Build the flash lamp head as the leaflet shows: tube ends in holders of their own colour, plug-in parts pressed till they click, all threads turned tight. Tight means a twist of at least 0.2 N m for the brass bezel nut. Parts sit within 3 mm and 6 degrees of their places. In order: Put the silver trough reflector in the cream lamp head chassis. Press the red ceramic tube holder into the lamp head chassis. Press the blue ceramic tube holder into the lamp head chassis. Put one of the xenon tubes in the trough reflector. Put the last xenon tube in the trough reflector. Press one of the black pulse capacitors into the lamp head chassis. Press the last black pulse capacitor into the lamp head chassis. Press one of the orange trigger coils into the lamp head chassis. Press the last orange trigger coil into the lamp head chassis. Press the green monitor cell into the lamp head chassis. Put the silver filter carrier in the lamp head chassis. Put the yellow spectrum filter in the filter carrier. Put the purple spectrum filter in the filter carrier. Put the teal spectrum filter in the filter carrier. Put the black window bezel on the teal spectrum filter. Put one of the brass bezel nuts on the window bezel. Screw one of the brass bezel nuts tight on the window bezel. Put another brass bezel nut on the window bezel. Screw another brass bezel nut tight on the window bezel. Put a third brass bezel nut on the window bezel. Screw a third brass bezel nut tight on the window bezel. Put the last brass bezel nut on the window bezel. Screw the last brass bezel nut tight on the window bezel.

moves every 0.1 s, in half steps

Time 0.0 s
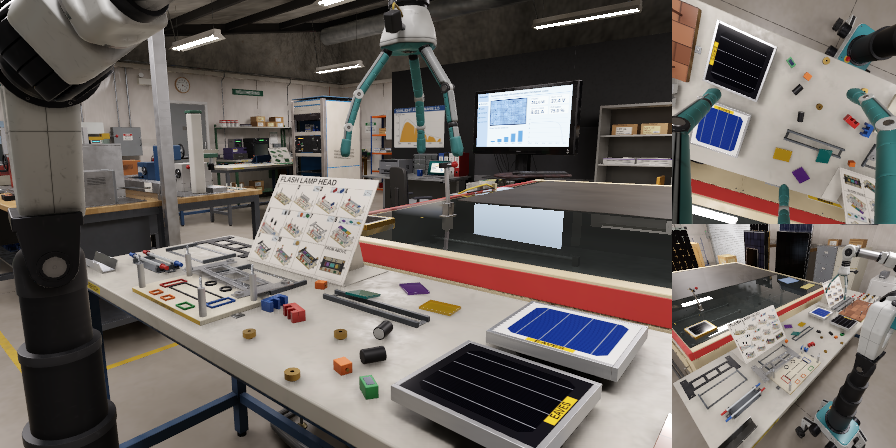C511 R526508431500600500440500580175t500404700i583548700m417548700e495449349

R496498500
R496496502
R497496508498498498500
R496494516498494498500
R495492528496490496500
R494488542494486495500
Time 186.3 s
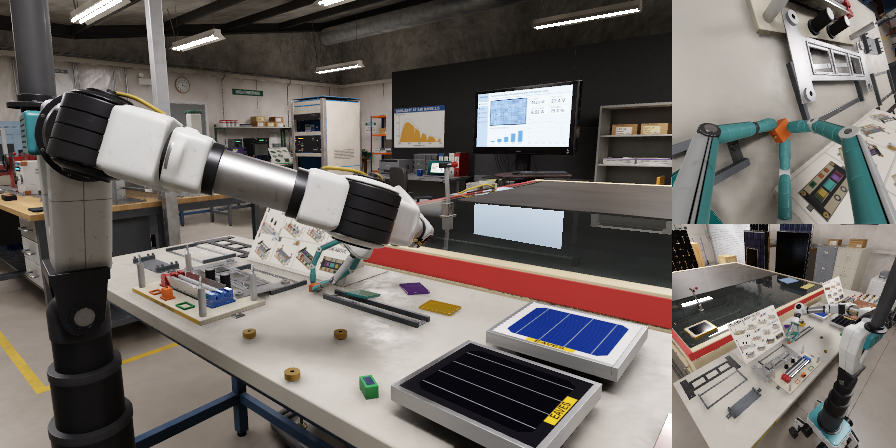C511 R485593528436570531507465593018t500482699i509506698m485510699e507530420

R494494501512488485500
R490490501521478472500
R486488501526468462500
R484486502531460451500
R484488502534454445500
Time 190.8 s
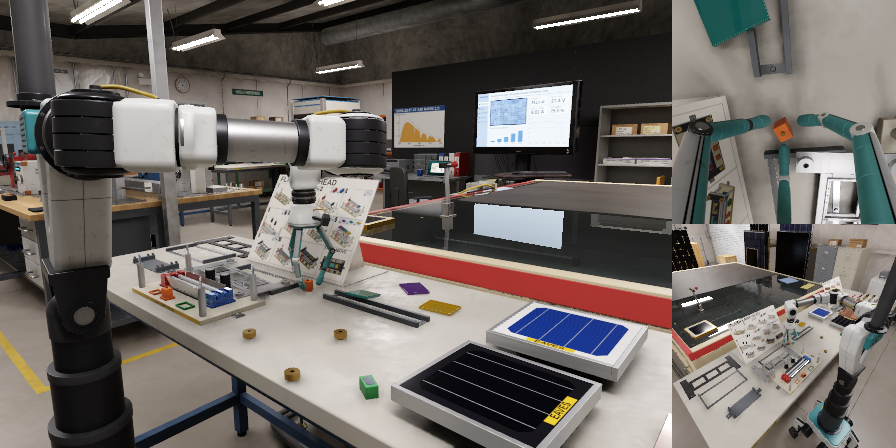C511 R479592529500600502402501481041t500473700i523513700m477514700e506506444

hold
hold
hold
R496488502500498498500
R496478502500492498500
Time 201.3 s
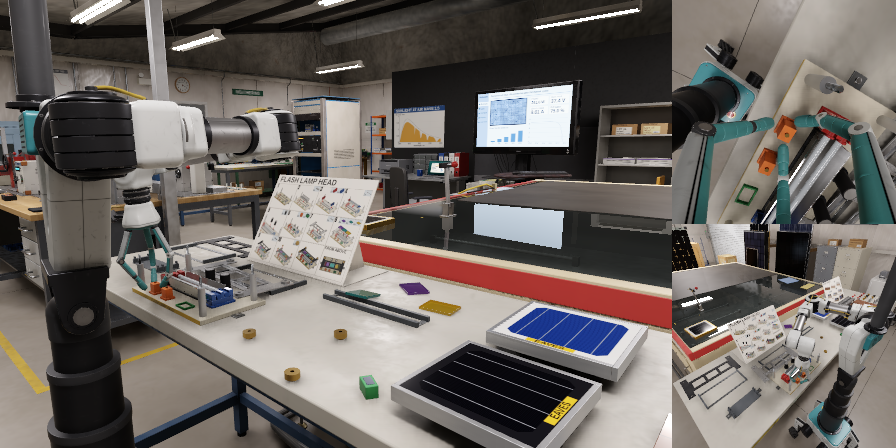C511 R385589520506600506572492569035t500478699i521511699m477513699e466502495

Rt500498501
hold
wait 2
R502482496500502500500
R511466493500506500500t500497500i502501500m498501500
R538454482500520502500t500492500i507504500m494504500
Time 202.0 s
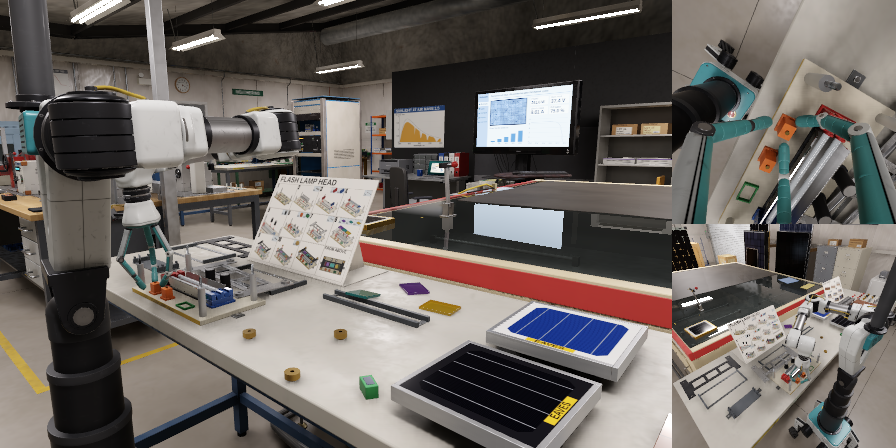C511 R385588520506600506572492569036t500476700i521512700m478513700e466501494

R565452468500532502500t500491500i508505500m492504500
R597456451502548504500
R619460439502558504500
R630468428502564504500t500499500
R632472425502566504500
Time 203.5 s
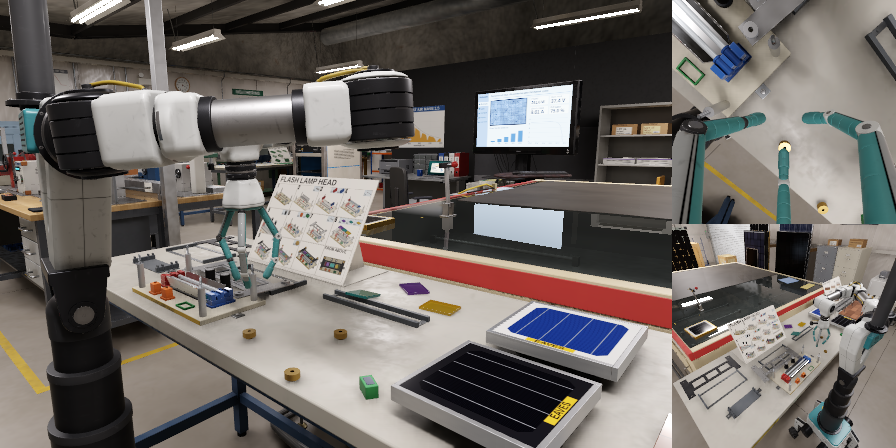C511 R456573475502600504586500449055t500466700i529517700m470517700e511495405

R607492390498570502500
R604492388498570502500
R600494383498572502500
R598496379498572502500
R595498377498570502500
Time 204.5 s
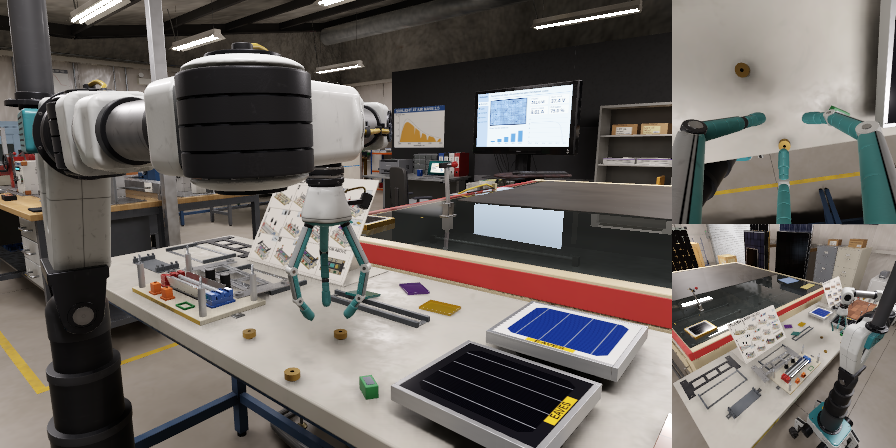C511 R496573427500600501506501400055t500466700i529517700m470517700e478501340

R566520380498560500500
R554528399498550500500
R535536429498536500500
R520538458
R508528481498510500500
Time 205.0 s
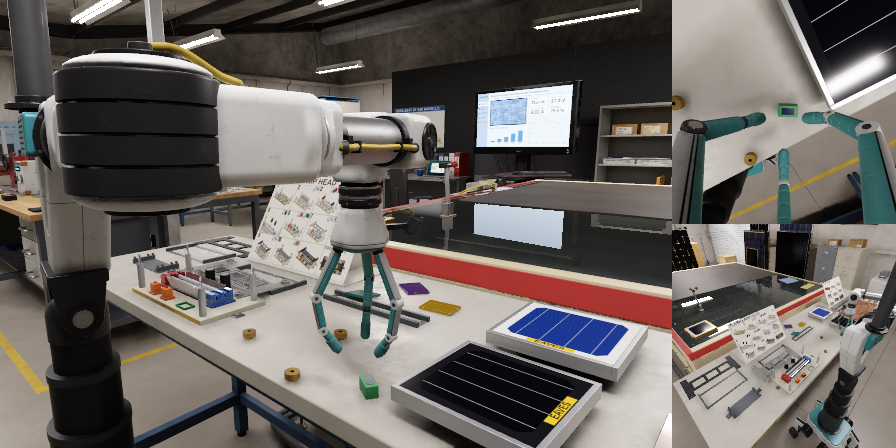C511 R507578409499600501475501403055t500466700i529517700m470517700e465502330

hold
R498504500
hold
hold
hold
Re492508495
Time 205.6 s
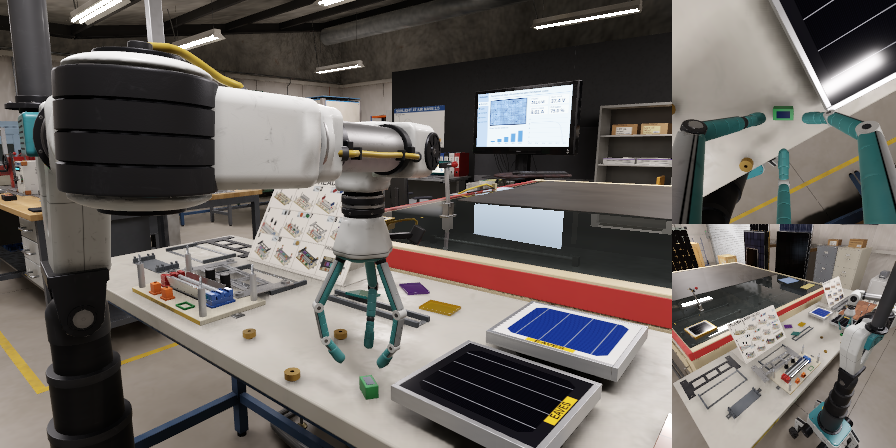C511 R508581407500600500472500404055t500466700i529517700m470517700e465502330

hold
hold
R498504502
R496514502
R496528502
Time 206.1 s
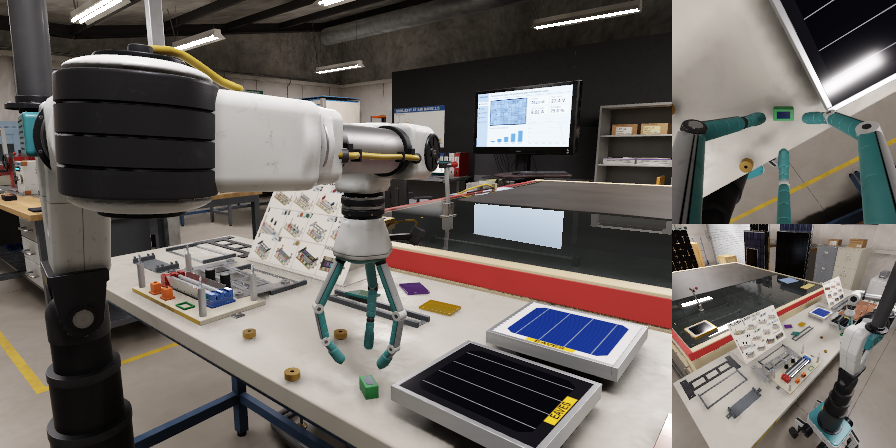C511 R507582408500600500472500404055t500466700i529517700m470517700e465503330

R496540502
R498546500500502498500
R498548500
R496542500
R498532500
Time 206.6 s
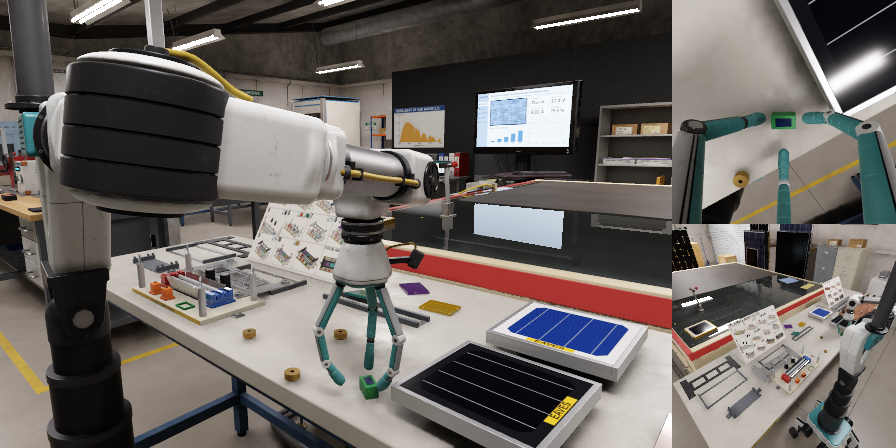C511 R508591408500600500471500404055t500466700i529517700m470517700e466503330

R496518502
hold
hold
Rt500503500i497498500m503498500
R498498500t500509500i492495500m508496500
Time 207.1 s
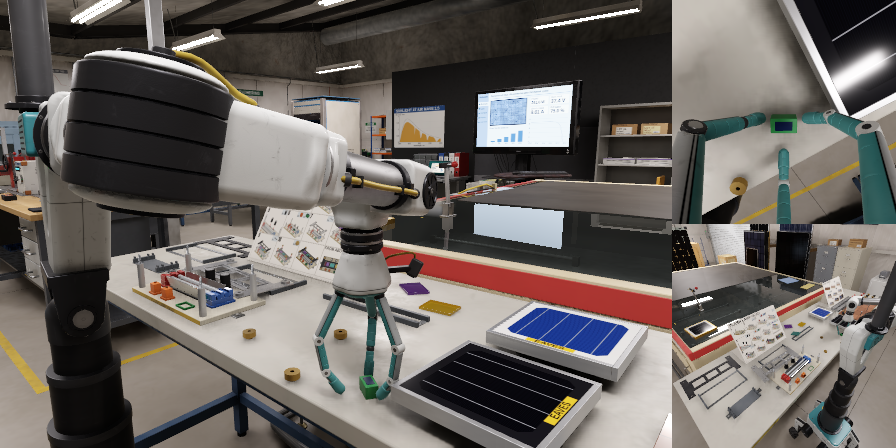C511 R507593408500600500471500404054t500467700i529517700m471516700e466503331

Rt500502499i498499499m503499499
Rt500506499i492495498m509495498
Rt500502500i498499500m503499500
Ri497498501m503498501
Rt500501500i499499500m501499500
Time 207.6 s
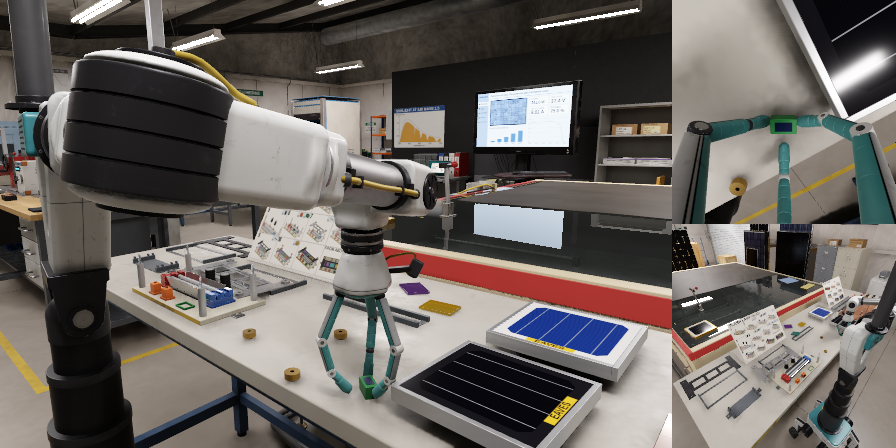C511 R507593408500600500471500404038t500473699i522513699m479512699e466503331

Rt500507498i490494497m509494497
Rt500513496i482489494m517490494
Rt500515495i481488492m518490493
Rt500517495i483484493m514492495
Rt500517496i485482493m509495497
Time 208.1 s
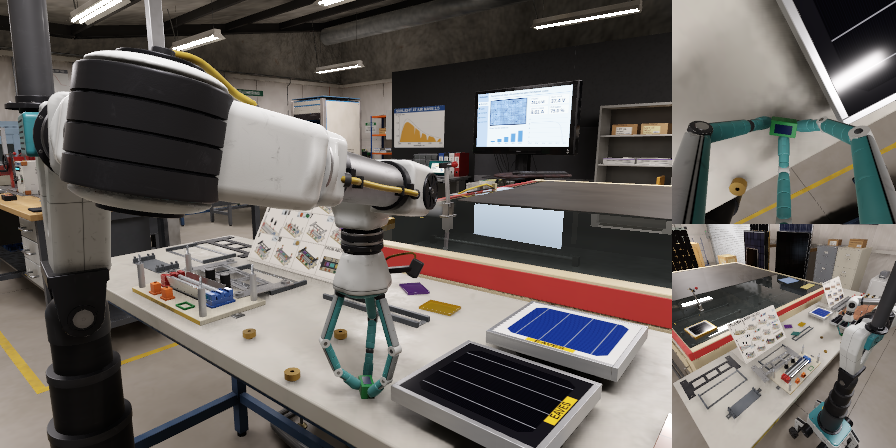C511 R507593408500600500471500404024t500476698i516514698m491505695e466503331

Rt500512498i492485497m503499500
Ri492484496
Rt500511498i492484496m502499500
Rt500510498i493485496m500499500
Rt500508498i494486497m498501501
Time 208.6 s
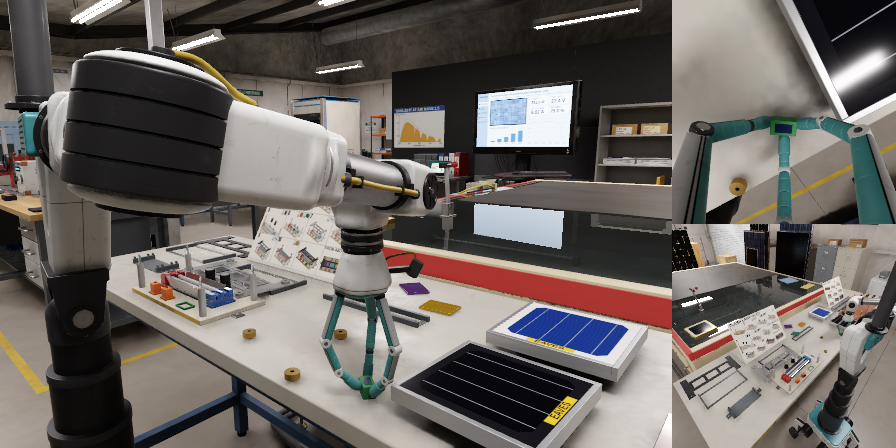C511 R507593408500600500471500404025t500476699i518513699m492505696e466503331

Rt500508498i495488497m497502501
R498496502t500510498i493488497m499500500
R498486502t500513497i488485495m505497498
R496472502t500514496i487484494m507496497
R496452502i486484493m507496497
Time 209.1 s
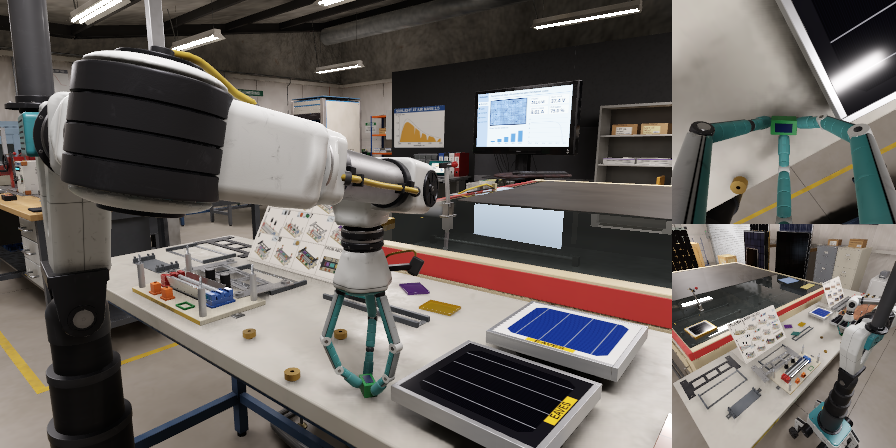C511 R508592408500600500471500404024t500476699i519512699m493504696e466502331

R496438502i486483493m504498498
R498436500t500514496i485482493
R498446500
R496464500
Re496512498
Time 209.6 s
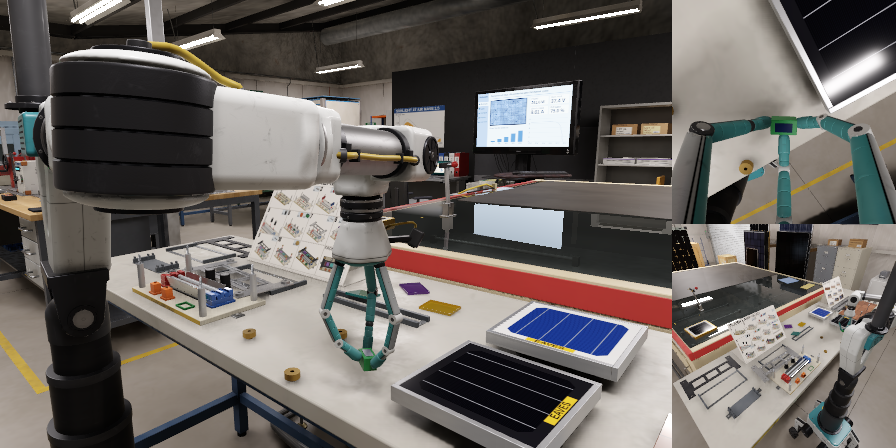C511 R508582408500600500471501404024t500476699i519512699m493504695e465502330

R496492502
hold
hold
Rt500515496i486481493m503499499
B499499503
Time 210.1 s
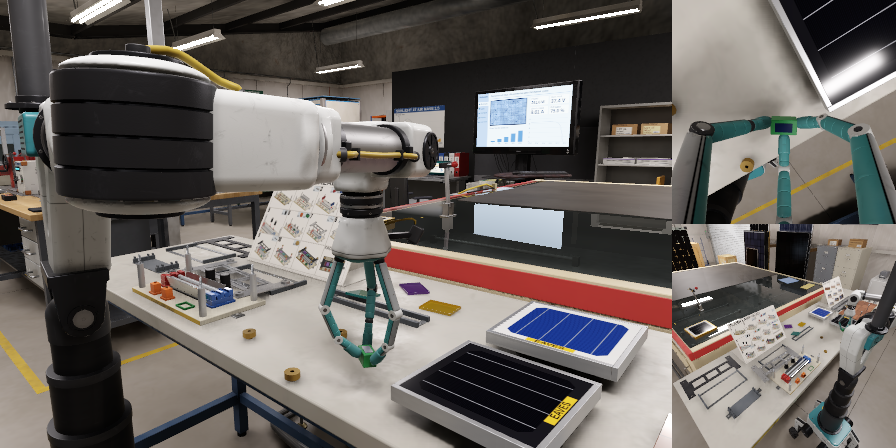C511 R507581408500600500471500404024t500476699i519512699m493504695e465503330

B497499512
B493498526
B489497540
B485495552
Ri485480493 B483495562
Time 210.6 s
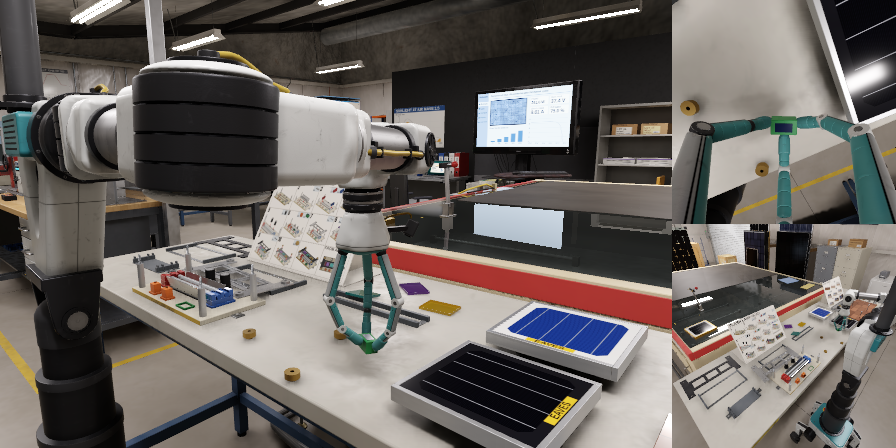C511 R508581420500600500484500401024t500476699i519512699m493504695e475503336

Ri485480492m504499499 B481494570
Ri485479492 B479494575
Rt500516495i484479492 B478493577
B479493577
Ri483479491m504498499 B480493574
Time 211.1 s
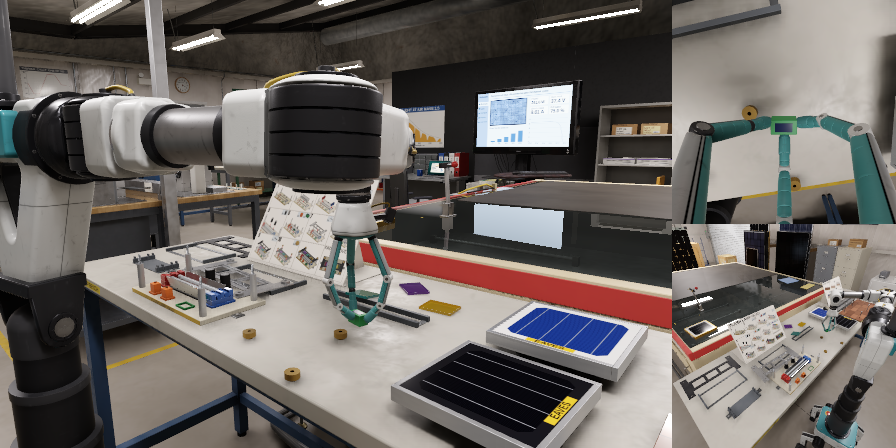C511 R505581447500600500512500401024t500476699i520512699m493505695e495503356

Rt500517495i483478491m505498499 B481494568
B484495560
B487496549
B490498537
B494499523
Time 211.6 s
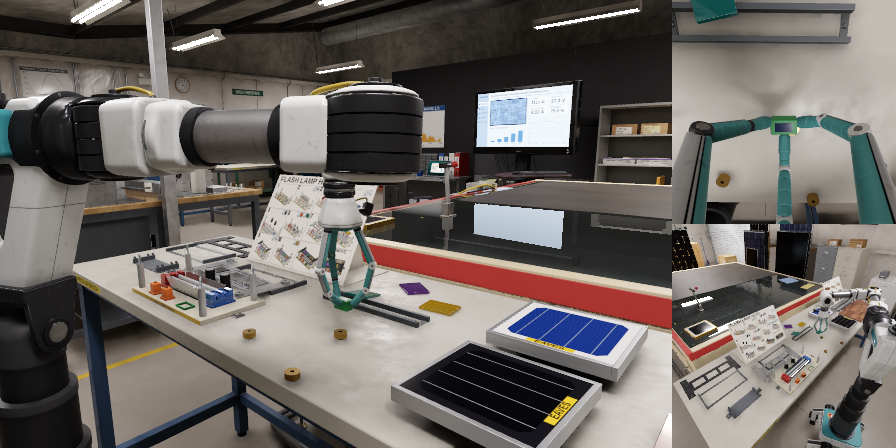C511 R499581464500600500530500404024t500476699i520512699m494504696e507503374

hold
hold
hold
R496494498
R496478500m503498499
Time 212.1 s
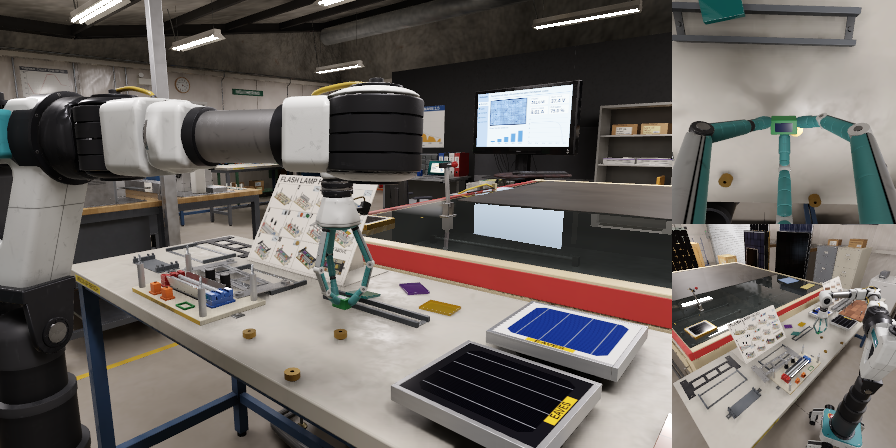C511 R499581464500600500530500405024t500476699i520512699m494504696e508503376

R492458501
R479436506
R459424512
R427424523
R396434534500498500500
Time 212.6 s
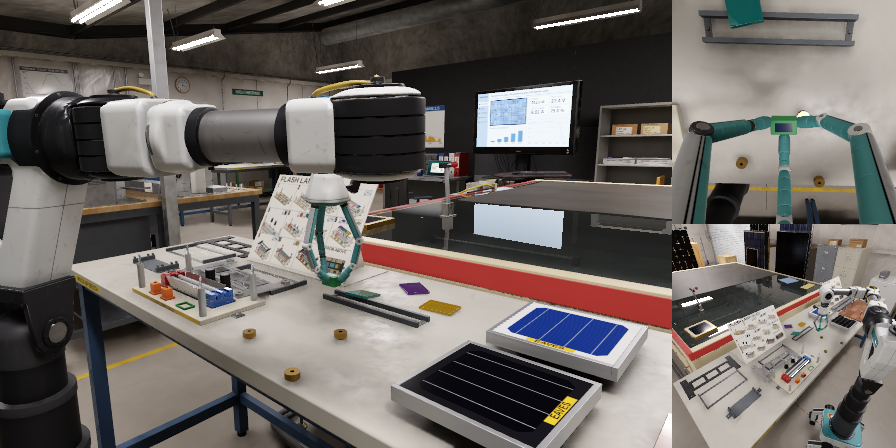C511 R492569467500600501530501405024t500476699i520512699m493504696e509502378

R371450542
R359464546502498500500
R353478548502498500500
R348488549
R348496549502498500500e521486657
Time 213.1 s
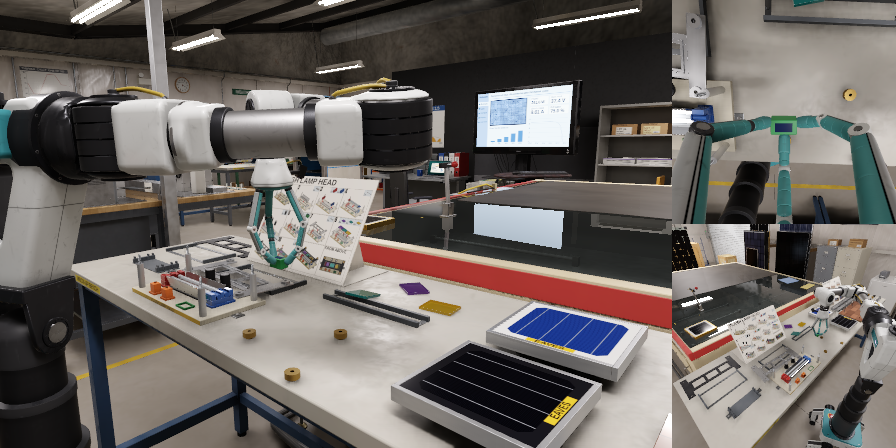C511 R467563475501600502531501405024t500476699i520512699m493504696e515500401

R348502549e509480670
R349508547502498500500
R351514548
R351522548
R353530548502498502500
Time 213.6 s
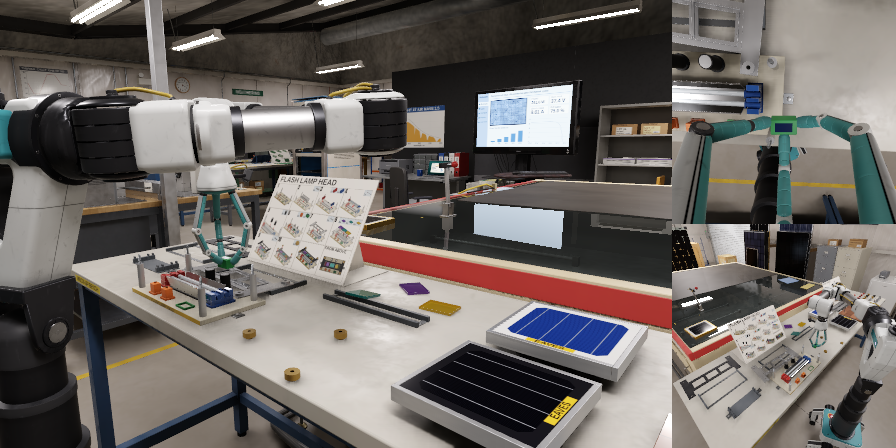C511 R435566486501600502533502405024t500476699i520512699m493504696e513497441

R357544544e437510671
R367556541i482479491m503499499
R392572534502498500500
R421580524
R452576513
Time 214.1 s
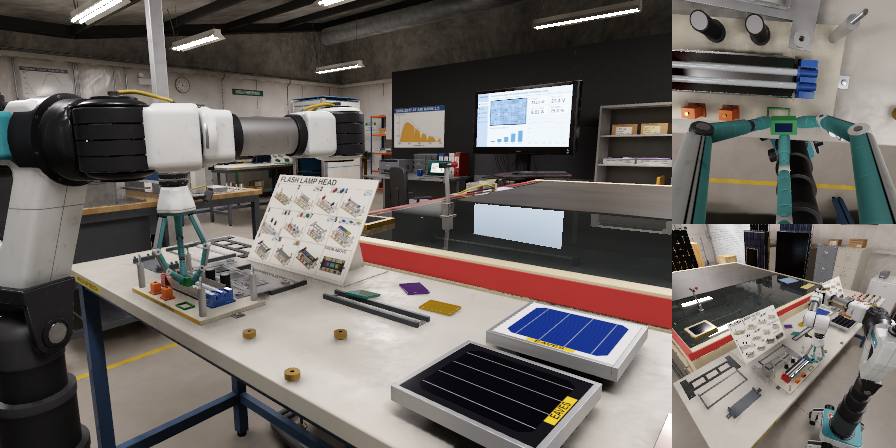C511 R413579493501600503534502406024t500476699i520512699m493504696e499501472

R475564506
R490540501
hold
hold
hold
hold
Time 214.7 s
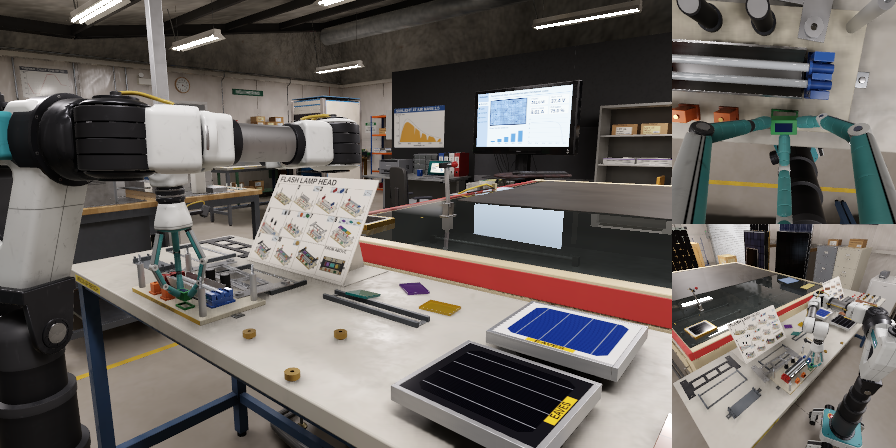C511 R411586494501600503534503406024t500476699i520512699m493504696e497507475

hold
Rm502499499
R494498499
hold
hold
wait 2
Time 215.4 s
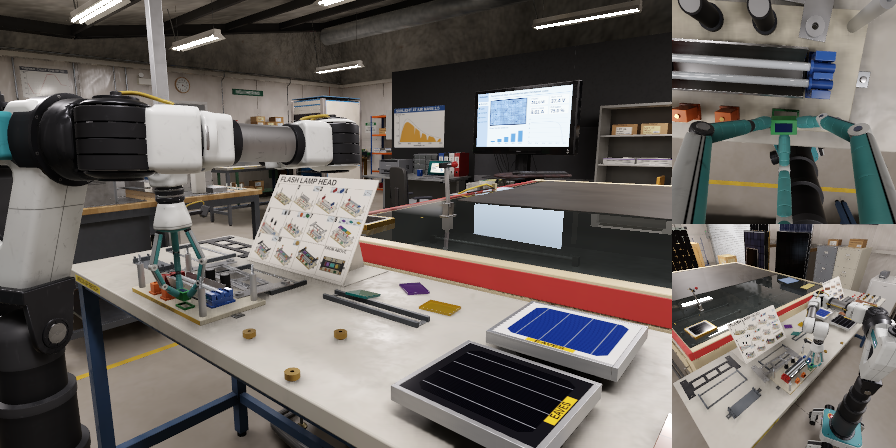C511 R411586494501600503534503406024t500476699i520512699m493505696e496507475

R498504500500506500500
R500512502498510500500
R500512502498510500500
R500510502498508500500
R498508500
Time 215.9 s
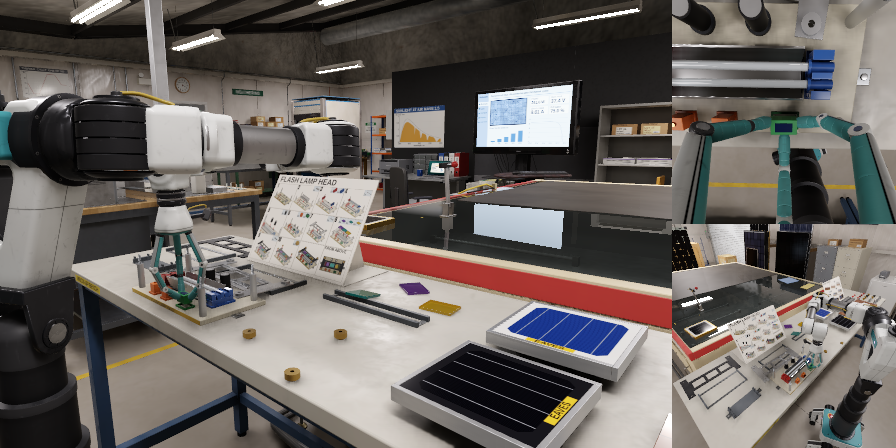C511 R411588494501600502529502404024t500476699i520512699m493505696e496508475

R498510498
R498512498
R498512500
R498508500i481480491m501499500
hold
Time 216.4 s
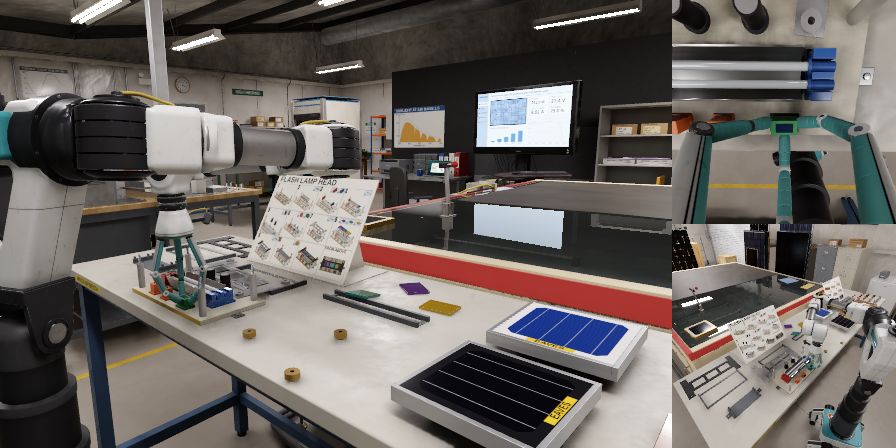C511 R411590494501600502528502404024t500477698i520513699m493505696e496509475

hold
hold
hold
R496504498
R496510500
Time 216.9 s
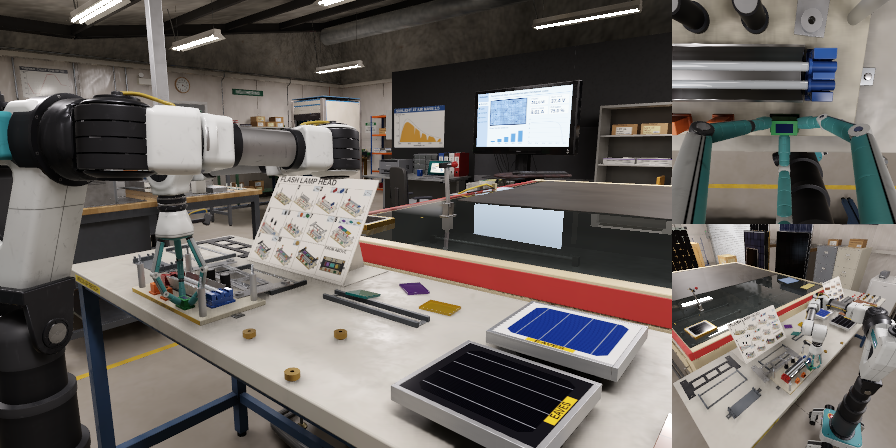C511 R411590494501600502528502404024t500477698i519513699m492505696e496510475

R496516498
R496520498
Rt501515496m502499499
hold
R496508498t500515496i479486493m509494495
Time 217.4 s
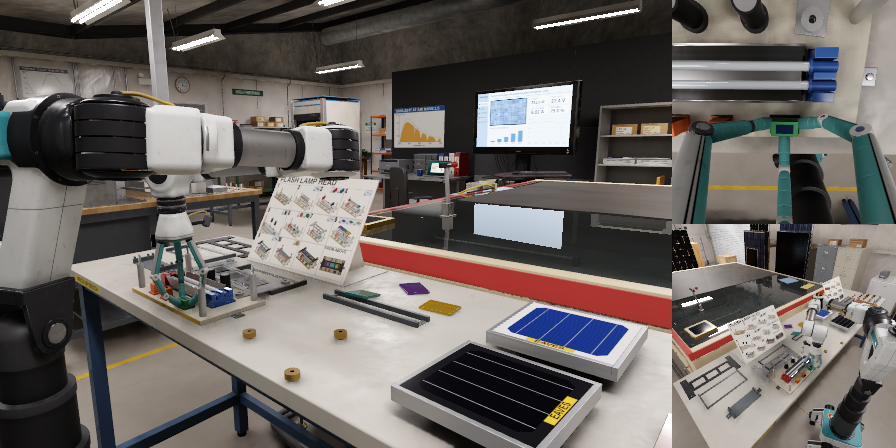C511 R411591495501600503528502404024t500477698i519513698m493505696e496510475

R496498498498500500500
R496492498
R496488498
hold
R496490498
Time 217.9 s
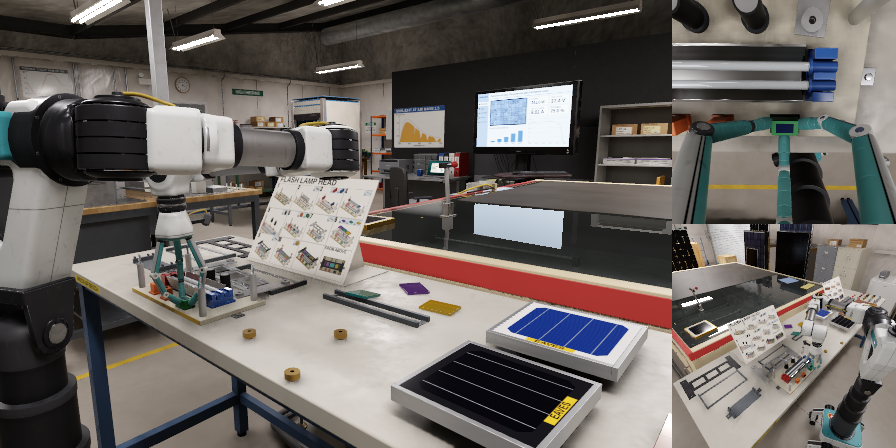C511 R411591495501600502529501404023t500477698i519514699m493504696e496510476

Ri480484493m508496497
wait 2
Rt500508498i490492496m504498498
Rt500500499i500500499m500500499
Rt500499500i501501500m499500500
Rt500498500i501501500m498501500
Rt500498500i501500500m498501500
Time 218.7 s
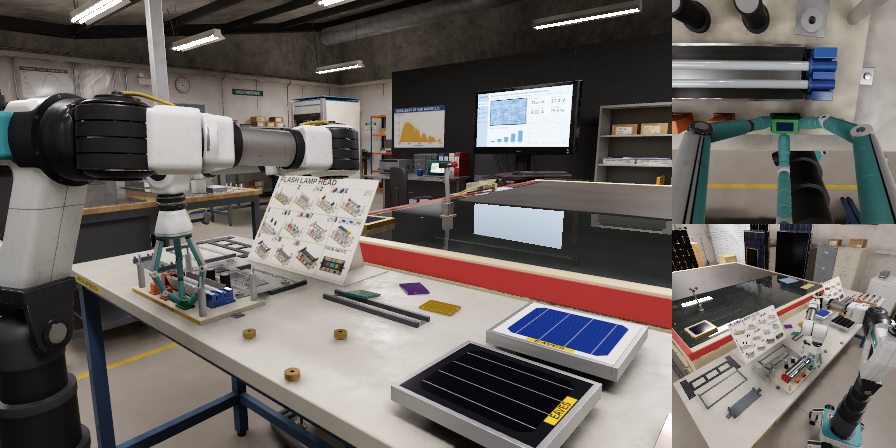C511 R411590494501600502529501404027t500475698i521516700m492505696e496509476

Rt500498500i502501500m497502500
Rt500493501i506502500m488507502
Rt500494501i506501500m485509503
Rt500497501i504499500m486508503
hold
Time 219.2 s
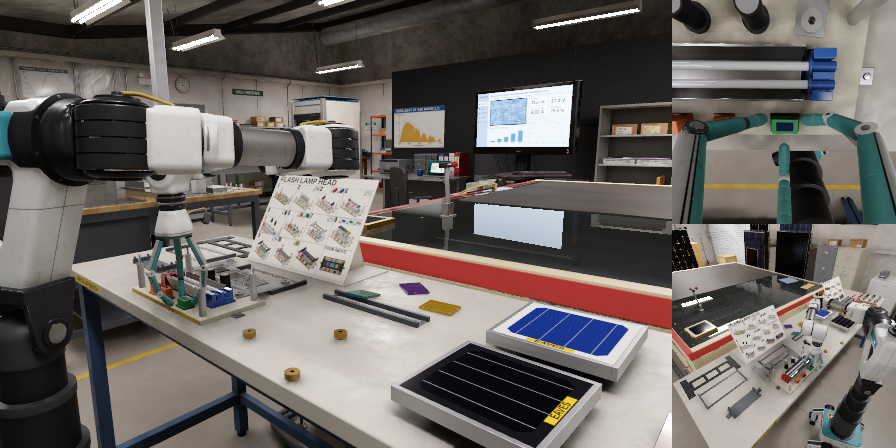C511 R411590494501600502528501404047t500468699i527517700m477514699e496509475

Rm496502501
Rt500499500
Rt500499500
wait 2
R498480498
R498460498t500498500i502501500m497501500e509476491
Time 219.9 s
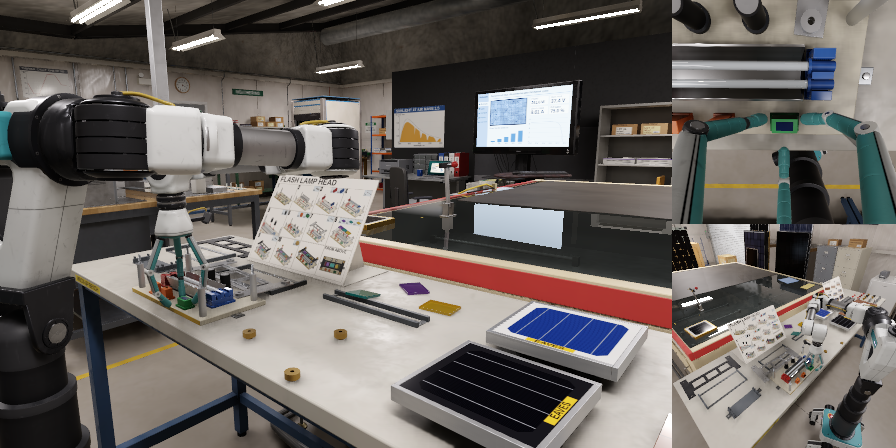C511 R411589494501600502528501404050t500468700i527516700m473516700e496509475

R498430500498500502500t500492500i507504500m492504500e509458489
R498414500t500487500i512507500m488507500
R498416500t500483500i515508500m485509500
R498430500t500483500i516509500m485509500
R496454500t500483500i515509500m485509500
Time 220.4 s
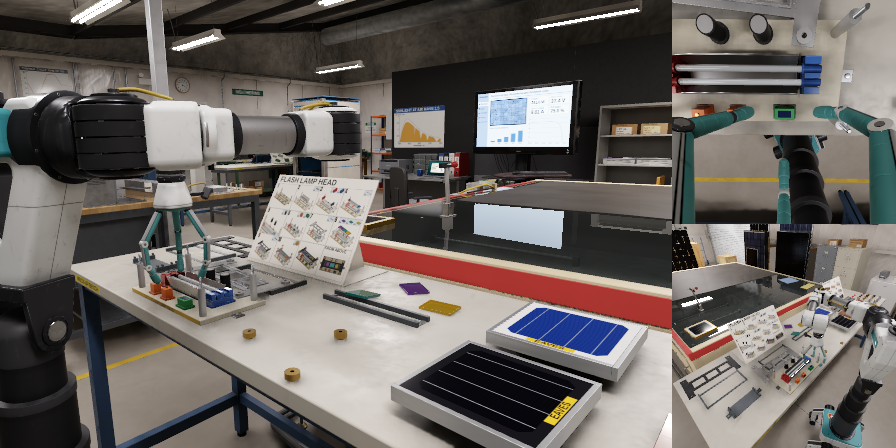C511 R411575494500600501528501404087t500449700i543525700m457525700e497501475

hold
hold
Ri502501500
R498498498
hold
B499497501
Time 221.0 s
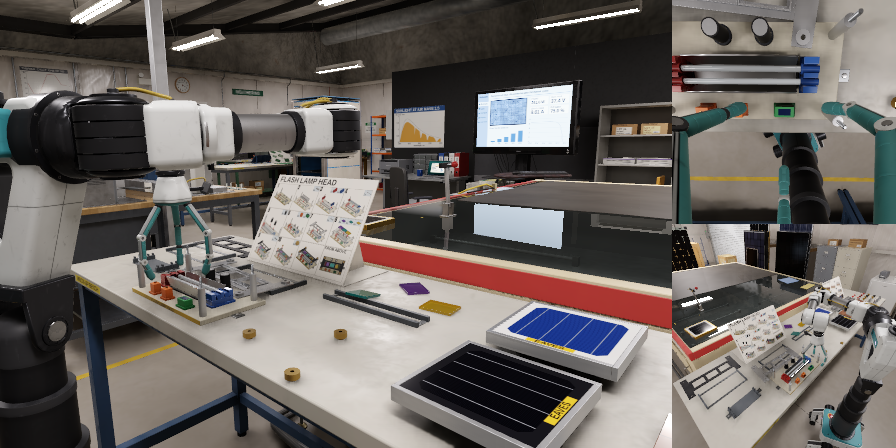C511 R411572494500600501528501404110t500438700i553531700m447531700e497499475

B495488501
B489475501
R505498494500500502500 B483461501
B479451501
B476444502
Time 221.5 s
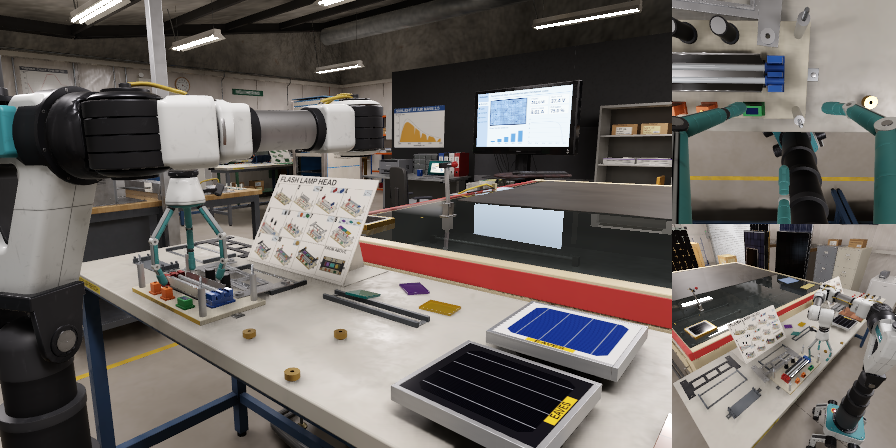C511 R424572482500600500529500404110t500438700i553531700m447531700e510500463

B475443502
B475445502
B477451501
B481459501
B486470501
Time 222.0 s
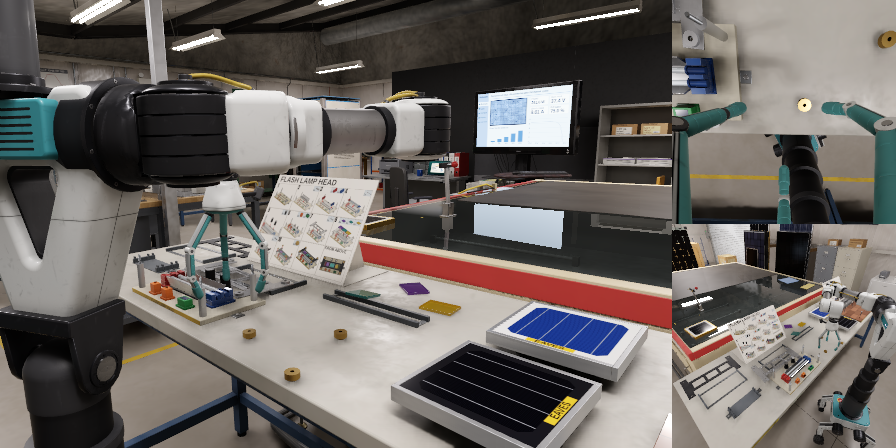C511 R447572462499600501530501404110t500438700i553531700m447531700e531500444

B492482500
hold
hold
hold
hold
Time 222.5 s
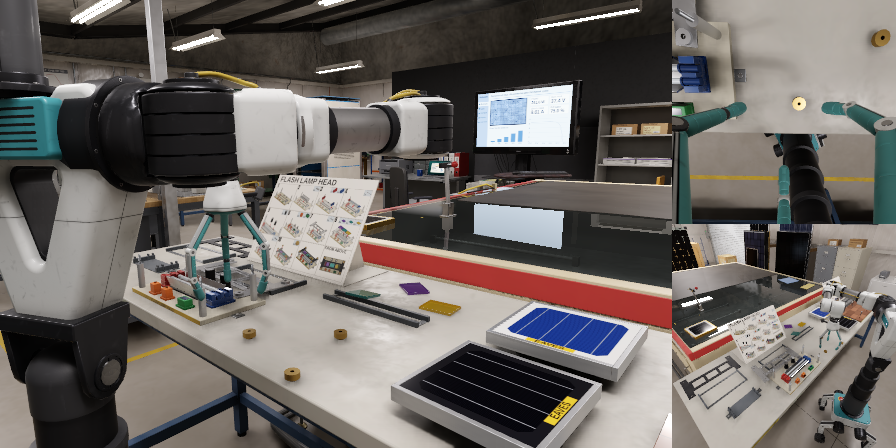C511 R447572461500600500530500404110t500438700i553531700m447531700e532499443

hold
hold
hold
hold
hold
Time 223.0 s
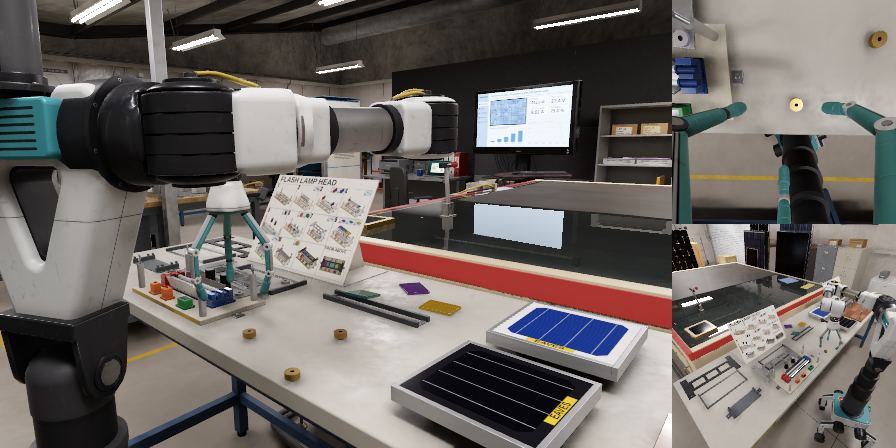C511 R448572460500600500529500404110t500438700i553531700m447531700e534500441

hold
R496480504500504500500
R495464510500510500500
R491454529498528498500
R487456551498546498500
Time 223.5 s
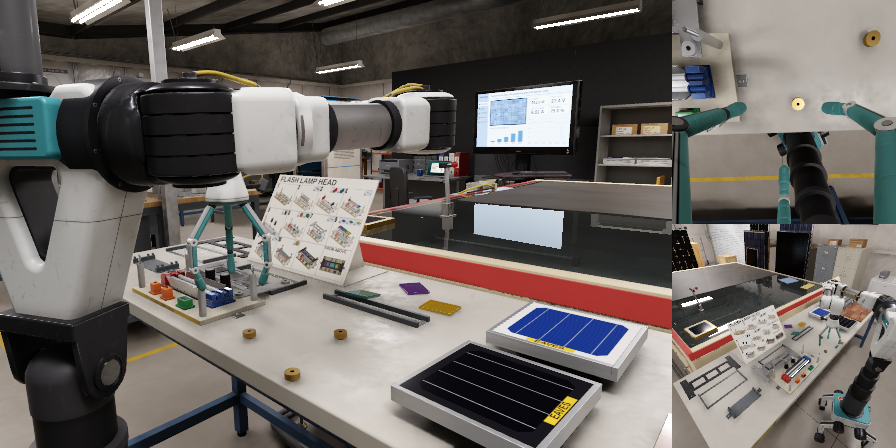C511 R447567463500600500521500402110t500438700i553531700m447531700e533498442

R480464578496568496500
R478474596497584494500
R475482606497596494500
R475490610497600492500e451482549
R475494612499602492500
